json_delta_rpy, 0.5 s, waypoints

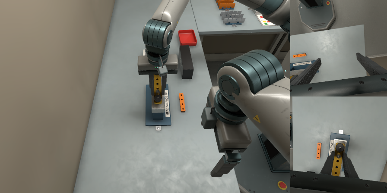R 634 5 144, 0 0 -100, 100 0 0, 28. L 504 274 247, 0 0 -100, 0 100 0, 128. Base. Camera 647 477 729, 5 -61 -79, -100 -1 -5

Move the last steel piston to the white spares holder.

{"right": {"position": {"x": -0.2, "y": -0.2, "z": 18.2}, "grip": 0.00}, "left": {"position": {"x": 0.1, "y": -0.2, "z": 0.0}, "rotation": {"roll": 0.1, "pitch": -0.1, "yaw": 0.0}}, "base": {"forward": -0.1, "left": 0.0, "turn_left": 0.0}}
